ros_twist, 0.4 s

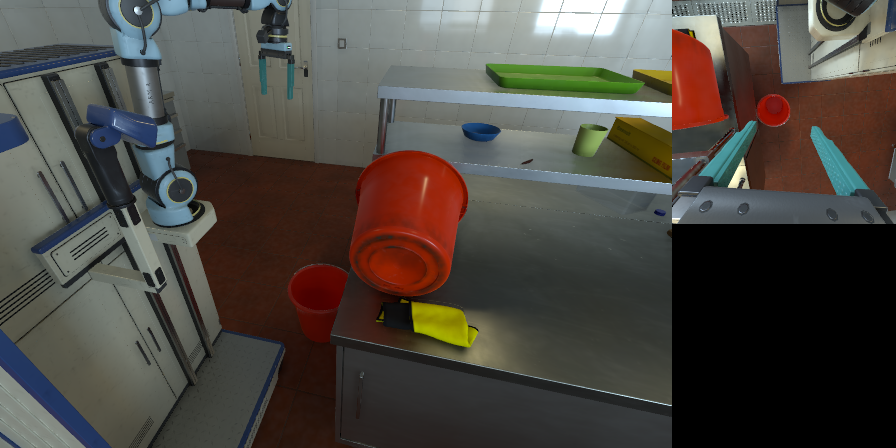R 431 -346 1338, -4 6 -100, 16 98 6, 80. Camera -553 -766 1570, 81 19 -56, 23 -97 1

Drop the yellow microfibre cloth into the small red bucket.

twist: {linear: {x: -0.098, y: -0.245, z: -0.082}, angular: {x: 0.03, y: -0.01, z: -0.11}}
gripper: {position: 0.080}
